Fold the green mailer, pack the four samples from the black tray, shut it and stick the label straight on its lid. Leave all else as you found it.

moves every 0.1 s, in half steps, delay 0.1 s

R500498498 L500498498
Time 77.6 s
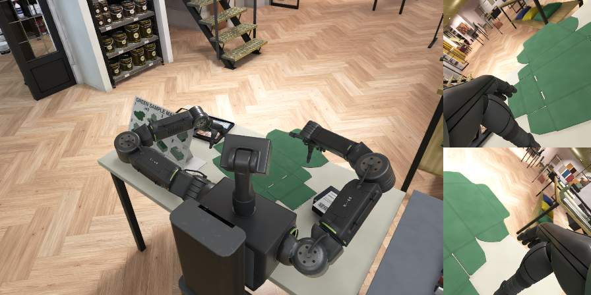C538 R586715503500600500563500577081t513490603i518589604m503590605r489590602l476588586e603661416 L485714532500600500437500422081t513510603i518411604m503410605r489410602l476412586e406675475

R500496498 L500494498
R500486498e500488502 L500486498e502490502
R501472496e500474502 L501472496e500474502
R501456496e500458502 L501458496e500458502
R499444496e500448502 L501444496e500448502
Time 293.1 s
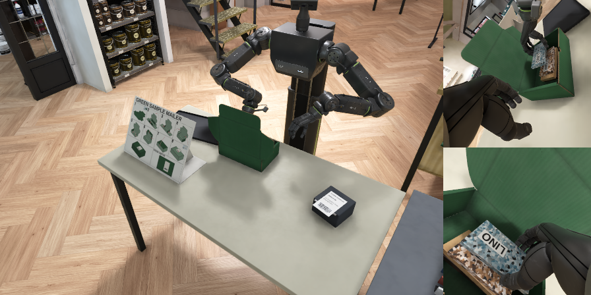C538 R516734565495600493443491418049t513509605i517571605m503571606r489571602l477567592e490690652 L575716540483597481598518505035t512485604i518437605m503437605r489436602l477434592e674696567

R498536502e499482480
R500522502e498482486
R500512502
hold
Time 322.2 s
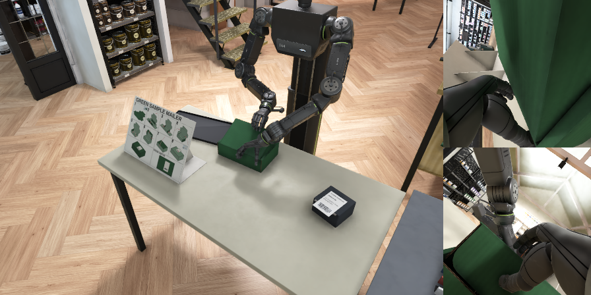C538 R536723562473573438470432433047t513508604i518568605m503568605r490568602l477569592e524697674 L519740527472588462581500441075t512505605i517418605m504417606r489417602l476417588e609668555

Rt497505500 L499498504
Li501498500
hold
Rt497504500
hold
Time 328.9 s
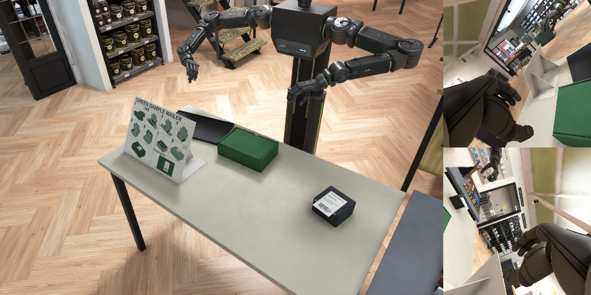C538 R455674608491565424554439442031t512518605i518561606m503561605r490561602l476564592e481637713 L569671540460591493592540502044t513489605i518432605m504432605r489432602l477430592e681631555

R469478517 L521478508
hold
R495496503
hold
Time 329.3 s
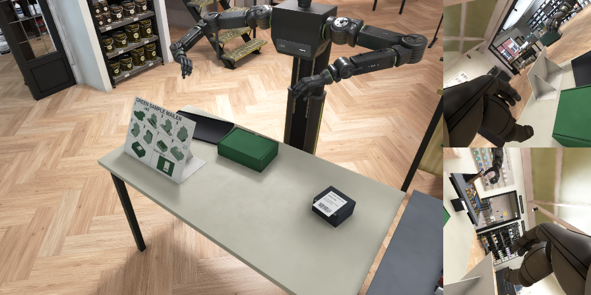C538 R447670611494561421560439448031t512518605i518561606m503561605r490561602l476564592e480637711 L574667542458591496590542508044t513489605i518432605m504432605r489432602l477430592e685627559

hold
hold
hold
L504500501
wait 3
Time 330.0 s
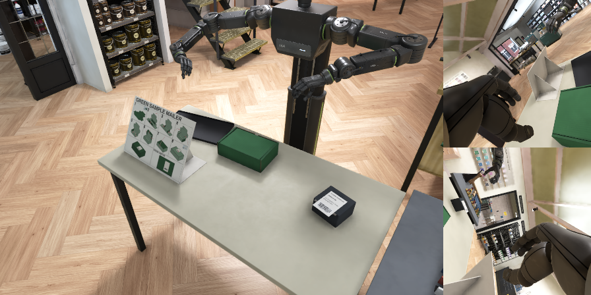C538 R447670611494561421560439448031t512518605i518561606m503561605r490561602l476564592e480637710 L574667542458591496590542508044t513489605i518432605m504432605r489432602l477430592e685627559

hold
B502500505
B505501513
B509502523
B513503532
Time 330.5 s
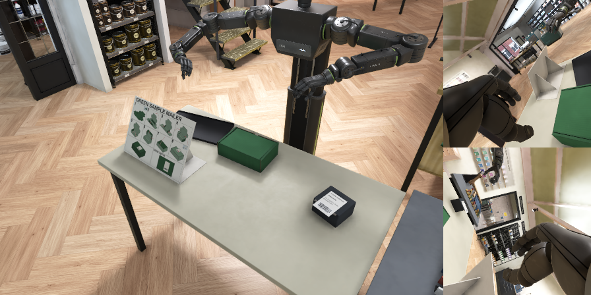C538 R448670608495561421561439449031t512518605i518561606m503561605r490561602l476564592e479637708 L576666541458591495590542510044t513489605i518432605m504432605r489432602l477430592e687627560

B517503541
B520504549
B523505557
B526506564
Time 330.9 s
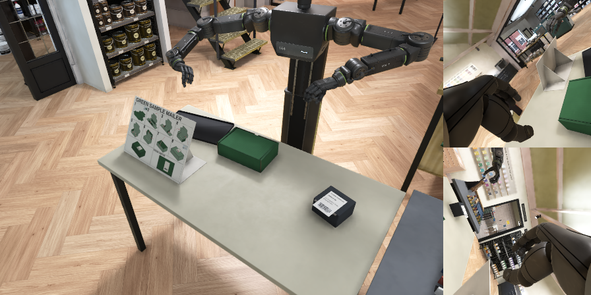C538 R451670585504561421567439457031t512518605i518561606m503561605r490561602l476564592e472637687 L586667532459591491588542520044t513489605i518432605m504432605r489432602l477430592e694627564

B528506570
B530507575
L504500501 B531507579
B532508582
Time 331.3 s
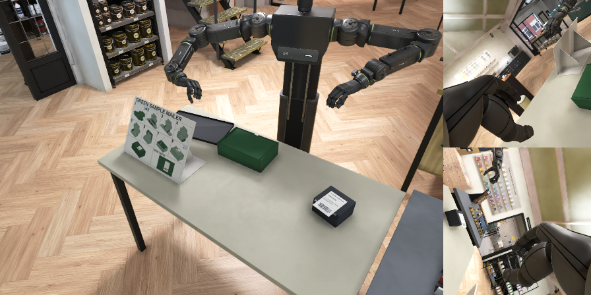C538 R462670551518561423573439469031t512518605i518561606m503561605r490561602l476564592e464637650 L604667522461591484584542535044t513489605i518432605m504432605r489432602l477430592e707627574

B533508584
B534508585
B534508584
B533508583
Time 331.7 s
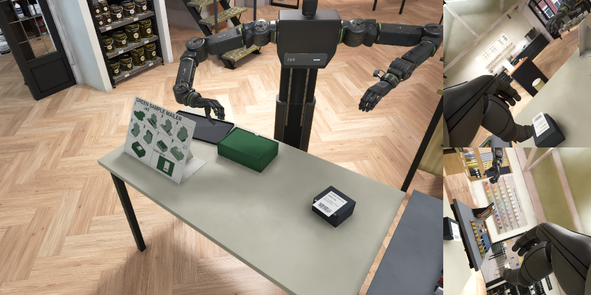C538 R491670502538561431579439490031t512518605i518561606m503561605r490561602l476564592e465637604 L636667513467591474571542556044t513489605i518432605m504432605r489432602l477430592e720627589

B531508580
B530507576
B528506571
B526505565
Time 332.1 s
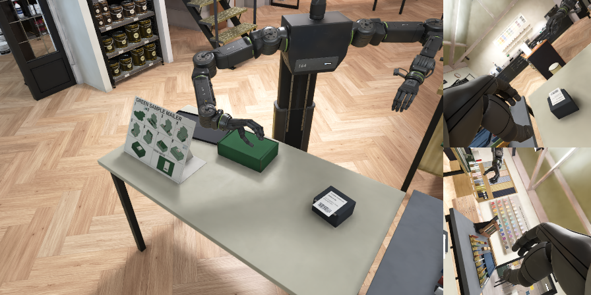C538 R526670468553561441579439508031t512518605i518561606m503561605r490561602l476564592e477637561 L664667512474591467556542571044t513489605i518432605m504432605r489432602l477430592e728627606

B523505558
B520505551
B517504543
B514502534
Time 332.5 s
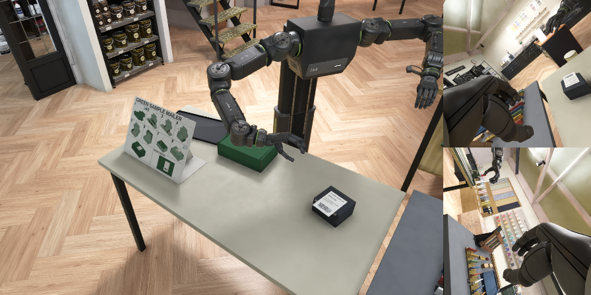C538 R557670449562561452576439522031t512518605i518561606m503561605r490561602l476564592e492637531 L685667516480591463543542580044t513489605i518432605m504432605r489432602l477430592e731627619

B510501525
B506501515
hold
hold
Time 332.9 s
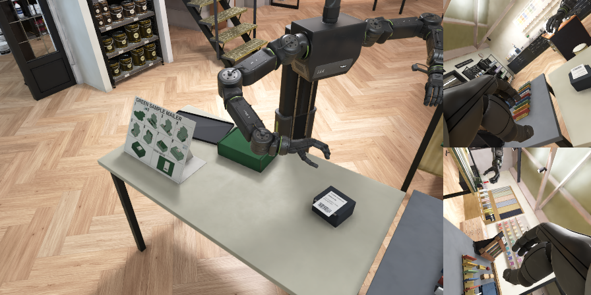C538 R572670442566561457575439528031t512518605i518561606m503561605r490561602l476564592e501637519 L694667519483591461536542583044t513489605i518432605m504432605r489432602l477430592e732627626

B500500500
R500502502 L500502502
R502510500e503512496 L500512500e501512496
R502522500e502524498 L500524500e500526498
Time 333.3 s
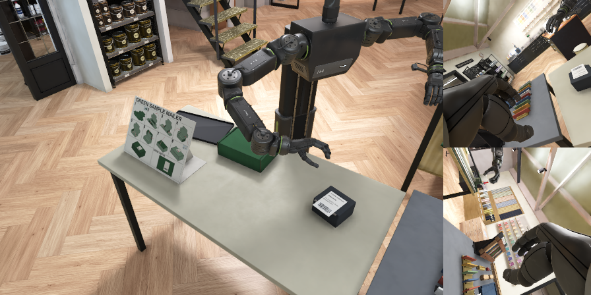C538 R572670442566561457574439528031t512518605i518561606m503561605r490561602l476564592e501637519 L694667520483591461536542583044t513489605i518432605m504432605r489432602l477430592e732627626

R500536502e500540498 L500536502e500540498
R499548504e500552498 L499548504e500550498
R499562504e502560498 L499560504e500558498
R500570502e505564497 L500570502e501562496
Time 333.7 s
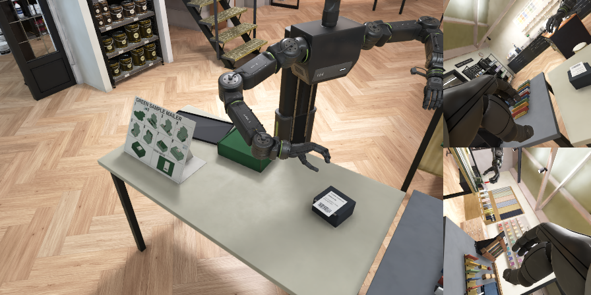C538 R572675442566561457574439528031t512518605i518561606m503561605r490561602l476564592e501642519 L694672519483591461536542583044t513489605i518432605m504432605r489432602l477430592e732632626

R500566502e503562496 L500566502e501562496
R500562502e502562498 L500564502e500562498
R500558502e500562498 L500560502e500562498
R499558504e500562498 L500558502e500562498
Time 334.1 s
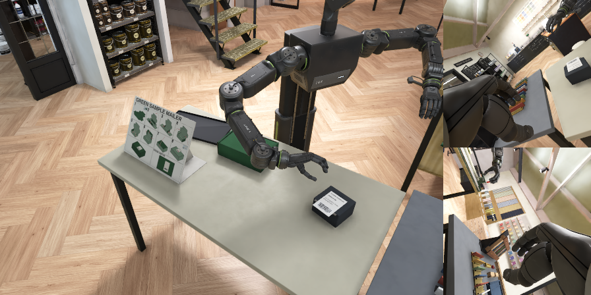C538 R572685442566561457574439528031t512518605i518561606m503561605r490561602l476564592e501652518 L694682519483591461536542583044t513489605i518432605m504432605r489432602l477430592e732641625

R499558504e502562498 L500558502e500562498
R500560502e502562498 L500558502e500560498
R500556502e502560498 L500556502e500558498
R500556502e502558498 L500556502e500558498
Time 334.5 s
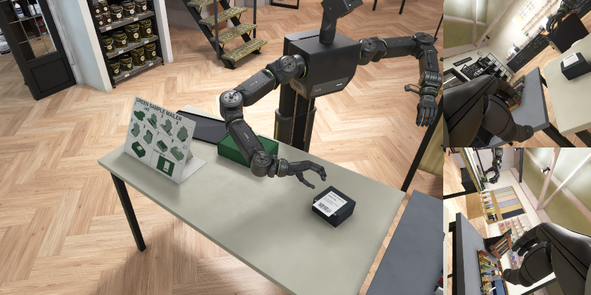C538 R572695442566561457574439528031t512518605i518561606m503561605r490561602l476564592e501661518 L694692519483591461536542583044t513489605i518432605m504432605r489432602l477430592e732651625

R500552502e500556498 L500554502e500556498
R500552502e500556498 L500554502e500556498
R500554502e502558498 L500556502e500558498
R500554502e500558498 L500554502e500558500
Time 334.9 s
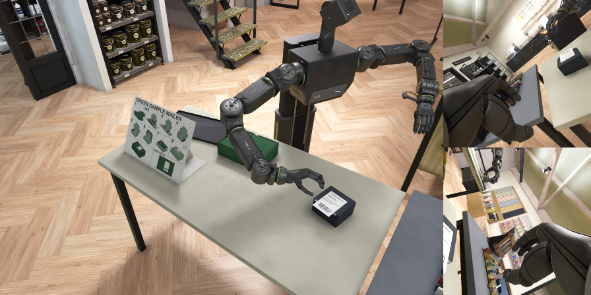C538 R572704442566561457574439528031t512518605i518561606m503561605r490561602l476564592e501670518 L694701519483591461536542583044t513489605i518432605m504432605r489432602l477430592e732660625

R502556502e500560498 L500556502e500560500
R502558502e500562498 L500560502e500562500
R500558502e500562500 L499560504e500562500
R500552502e500560500 L500552502e500562500
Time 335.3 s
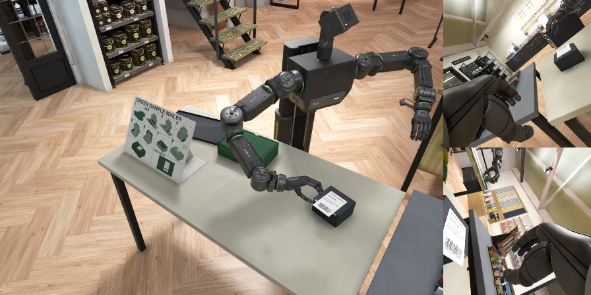C538 R572713442566561457574439528031t512518605i518561606m503561605r490561602l476564592e501679518 L694710519483591461536542583044t513489605i518432605m504432605r489432602l477430592e732669625

R500542502e500550500 L500540502e500554500
R499528504e500536500 L500526502e500538500
hold
hold
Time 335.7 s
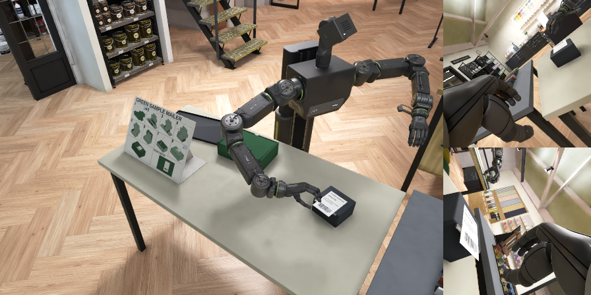C538 R572720442566561457574439528031t512518605i518561606m503561605r490561602l476564592e501688519 L694717519483591461536542583044t513489605i518432605m504432605r489432602l477430592e732677626

hold
R500500502
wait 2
R504512503499496494500t500504500i500495500m500496501r500496500l500496500
R506528501498492488500
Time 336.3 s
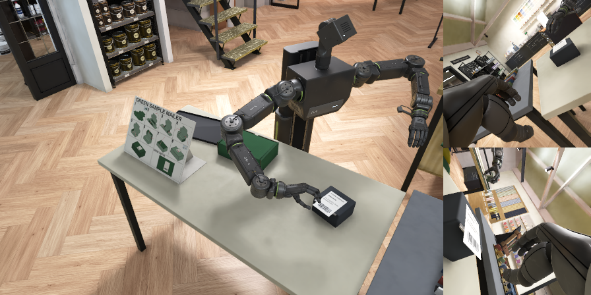C538 R572721442566561457574439528031t512518605i518561606m503561605r490561602l476564592e501688519 L694718519483591461536542583044t513489605i518432605m504432605r489432602l477430592e732678626

R512552502497484479500t500501500i500497499m500501500l500496500
R518568501497480471500t501506499i500496499m500499499
R523574506497478469500t500501500i500500499m500498500
R529570509497480471500m500497500
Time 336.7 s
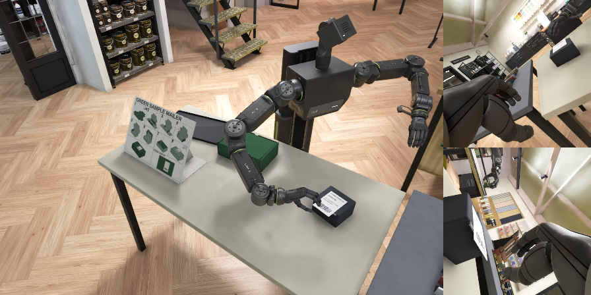C538 R574727442574554461567433534024t512521604i518556605m503560605r490558602l476559592e505694515 L694718519483591461536542583044t513489605i518432605m504432605r489432602l477430592e732678626

R534554518497486479500i500501500
R538534527t500502500i500499501m500497500r500498500l501497500
R537518531t500505500i500497501m500495500r500496500l501494500
R535506530500498498500i500496500m500495500r500496500
